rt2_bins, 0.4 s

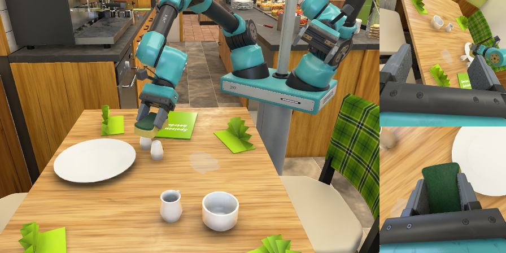R 853 -36 917, 70 11 -71, 20 -98 4, 46. L 463 269 1091, 95 8 -29, 20 -88 43, 94. Camera 1418 538 1305, -71 -54 -45, -61 80 -1

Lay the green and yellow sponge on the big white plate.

0 170 67 128 122 127 117 136 128 128 128 128 128 128 0
